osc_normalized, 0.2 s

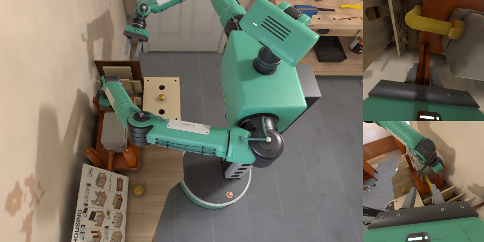R 542 -310 366, 27 80 -53, 95 -32 0, 41. L 711 -137 174, 40 0 -92, 0 100 0, 32. Base. Camera 372 506 1283, -6 -44 -90, -100 3 5

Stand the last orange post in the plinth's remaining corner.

[-0.003, 0.001, 0.001, 0.000, 0.000, 0.000, 0.26, -0.003, -0.002, 0.013, 0.000, 0.000, 0.000, 0.60, 0.000, 0.000, 0.000]
